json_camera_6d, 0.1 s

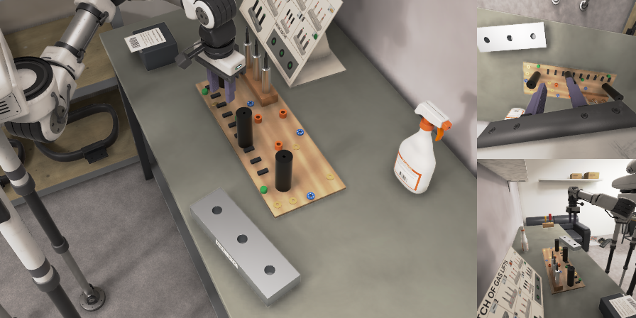R -37 -152 1272, 3 63 78, -72 -53 46, 40. Base. Camera 1209, -4 -63 -78
{"arm": {"position": [-0.037, -0.152, 1.272], "rotation": [-0.697, 0.573, -0.431, -0.716, -0.527, 0.457], "gripper": 0.040}, "base": [0.000, 0.000, 0.000]}

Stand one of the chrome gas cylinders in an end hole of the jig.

{"arm": {"position": [-0.014, -0.184, 1.309], "rotation": [-0.645, 0.613, -0.457, -0.763, -0.488, 0.423], "gripper": 0.040}, "base": [0.000, 0.000, 0.000]}
